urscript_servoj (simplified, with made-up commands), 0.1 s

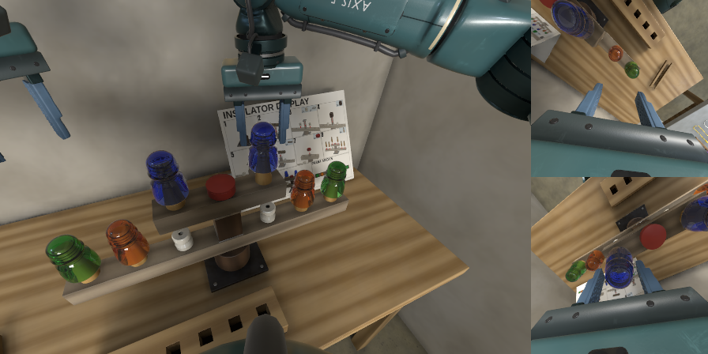R joints 110 9 -88 76 -72 101 -117, 466 5 330, 1 -1 -100, -10 99 -1, 56. L joints 127 63 -93 108 116 -113 -78, 368 300 382, 0 0 -100, -80 60 0, 59. Torso joints 357. Base. Head 0 40. Camera 114 0 534, 76 0 -64, 0 -100 0
right: servoj([1.9236, 0.1650, -1.5291, 1.3267, -1.2618, 1.7544, -2.0460])
right: rq_move(125)
left: servoj([2.2136, 1.1009, -1.6219, 1.8770, 2.0302, -1.9686, -1.3534])
left: rq_move(119)
set_torso([0.357])
set_base([0.000, 0.000, 0.0000])
set_head([0.0003, 0.6999])

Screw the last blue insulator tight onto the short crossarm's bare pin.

right: servoj([1.8979, 0.1606, -1.4914, 1.3251, -1.2952, 1.7839, -2.5059])
set_base([0.000, 0.000, -0.0001])
set_head([0.0032, 0.7017])
